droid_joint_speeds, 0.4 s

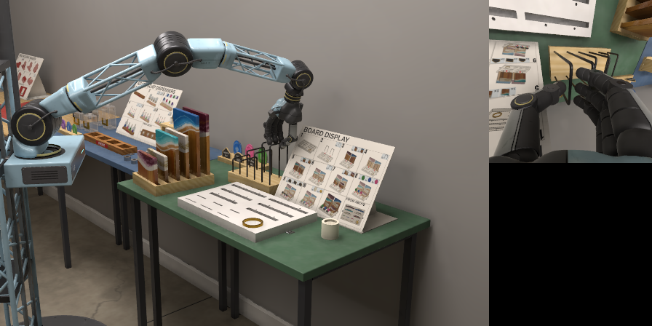R joints 5 60 27 51 -5 80 -112, 898 173 208, -19 29 -94, -52 78 35, 15, tips 0 -20 175, 30 18 178, 0 18 178, -30 18 178. Torso joints 526. Base. Camera 505 -2070 812, 11 95 -29, 99 -12 0

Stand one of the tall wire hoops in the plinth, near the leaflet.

[-0.01, 0.01, 0.00, -0.01, 0.00, 0.01, 0.00, 0.96, 0.000, 0.011, 0.000, 0.000, -0.011, 0.000, 0.000, -0.011, 0.000, 0.000, -0.011, 0.000, 0.000, 0.000, 0.000, 0.000]
